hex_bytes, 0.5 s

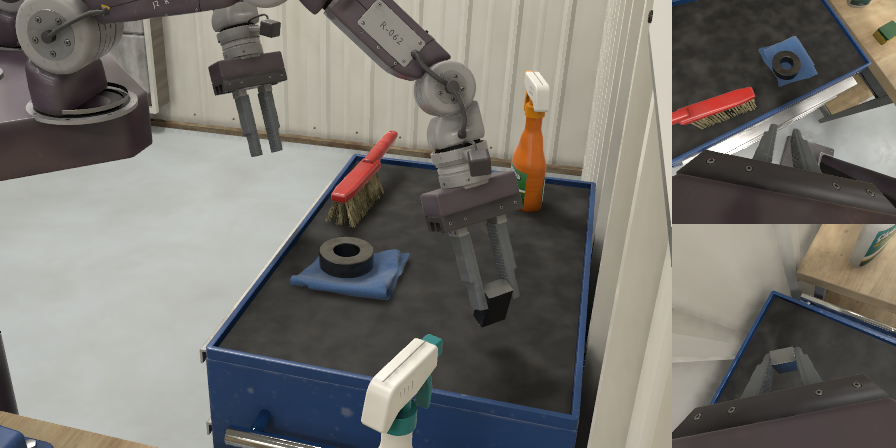R 198 546 874, 26 91 -33, -91 11 -40, 35. L -113 494 1237, 23 91 -36, -84 0 -54, 25. Camera 626, 0 46 89, 100 0 0

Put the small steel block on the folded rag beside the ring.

5FC90973C82C444A79C70800800800800800800C63
